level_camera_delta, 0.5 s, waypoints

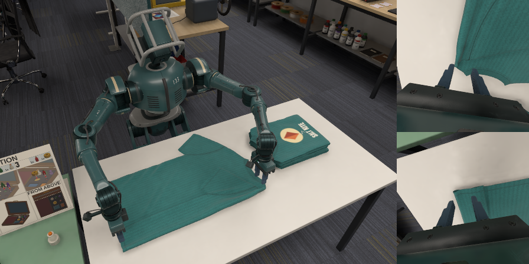R -301 999 563, 2 100 -6, -43 6 90, 40. L 268 999 830, 2 100 -5, -43 5 90, 40. Base. Camera 1084, 0 66 75, 100 1 0

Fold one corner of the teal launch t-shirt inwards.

R500499501501500500500 L500499501500500500500 B497500500
